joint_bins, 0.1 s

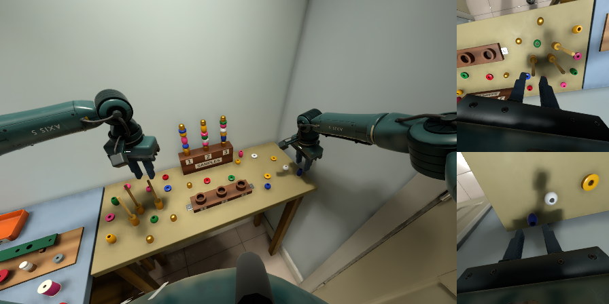R joints 92 17 -124 49 -78 66 -86, 627 -232 846, 9 -18 -98, 88 47 0, 36. L joints 88 63 -88 112 -91 90 -126, 422 283 954, 0 0 -100, -10 100 0, 26. Torso joints 392. Base. Camera 113 9 1328, 75 8 -65, 11 -99 0

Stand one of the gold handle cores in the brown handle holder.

128 128 128 128 128 128 128 83 125 128 127 128 125 125 128 60 128 128 128 128
